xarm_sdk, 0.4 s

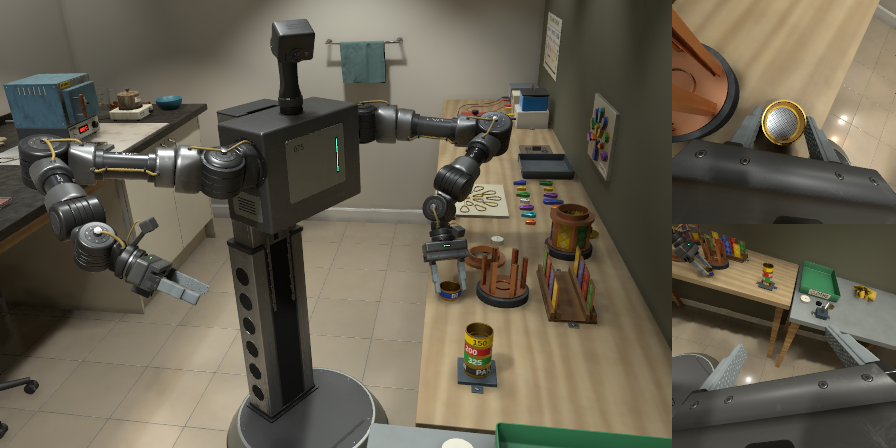R 312 -523 1106, 73 51 -46, 68 -62 39, 110. L 483 108 878, 43 -38 -82, -66 -75 0, 57. Base. Camera 1164 -1028 1673, -63 66 -42, 74 67 -5
right.set_servo_cartesian([312.1, -522.9, 1105.5, 139.6, -52.8, 82.2])
right.set_gripper_position(850)
left.set_servo_cartesian([483.1, 108.4, 878.0, -179.9, -34.8, -41.4])
left.set_gripper_position(437)
base.move(0.0, 0.0, 0.0)

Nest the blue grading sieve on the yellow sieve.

right.set_servo_cartesian([312.2, -522.9, 1105.5, 139.6, -52.8, 82.2])
left.set_servo_cartesian([486.9, 103.7, 887.4, -180.0, -34.8, -41.3])
left.set_gripper_position(354)
